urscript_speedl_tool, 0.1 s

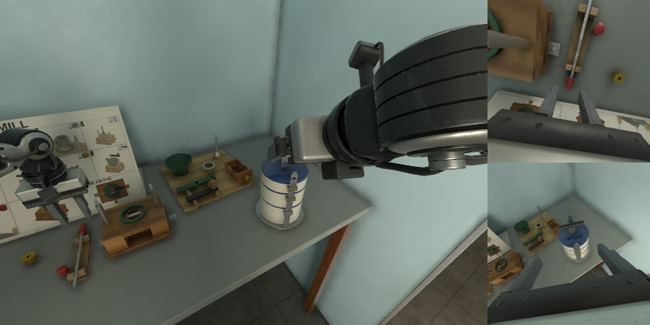R 104 172 280, -7 65 76, 100 0 10, 106. L -433 399 346, -1 100 0, -88 -1 -48, 38. Base. Head -4 34. Camera 461, 0 56 83, 100 0 0

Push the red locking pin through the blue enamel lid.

speedl(in_tool([0.000, 0.000, 0.000, 0.00, 0.00, 0.00]), a=5) # right
rq_move(10) # right
speedl(in_tool([0.007, 0.006, 0.071, 0.00, 0.00, 0.00]), a=5) # left
rq_move(167) # left
set_base([0.000, 0.000, 0.00])
set_head([0.00, 0.00])
